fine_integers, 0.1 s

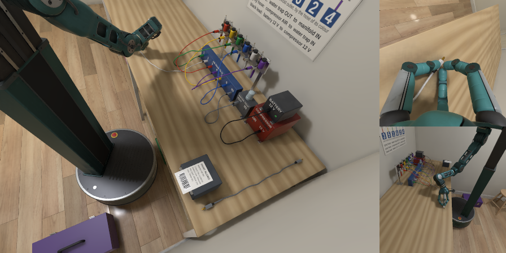R 83 553 784, -47 61 -64, 49 78 38, 7, tips 0 -14 149, 9 5 147, -9 5 147. Base. Camera 441 -419 1432, 3 55 -84, 99 9 9
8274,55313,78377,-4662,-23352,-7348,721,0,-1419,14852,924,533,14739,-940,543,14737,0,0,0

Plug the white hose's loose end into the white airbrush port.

8169,55520,77863,-4666,-23365,-7361,1036,0,-1419,14952,824,533,14839,-840,543,14837,1,0,0
